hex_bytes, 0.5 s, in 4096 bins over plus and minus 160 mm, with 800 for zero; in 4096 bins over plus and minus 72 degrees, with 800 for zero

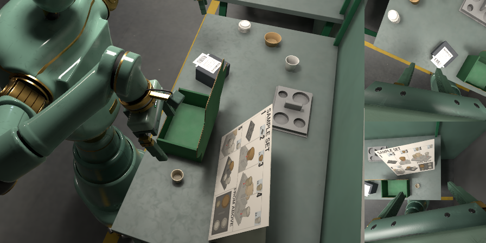R -49 625 392, 34 94 -4, -12 0 -99, 110. L 76 859 1158, 23 97 -1, -9 1 -100, 52. Base. Camera 1155, -1 83 56, 100 2 0

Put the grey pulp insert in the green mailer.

8008008008008008000007C47E799080884A7C1871800800800
